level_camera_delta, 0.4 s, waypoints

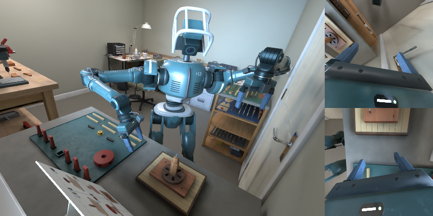R -73 477 547, 36 93 -12, -33 1 -94, 83. L 418 255 595, 0 100 0, 99 0 11, 110. Base. Camera 575, 5 46 89, 99 -10 0

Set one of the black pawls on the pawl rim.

R377526581508521517445 L500500500500500500500
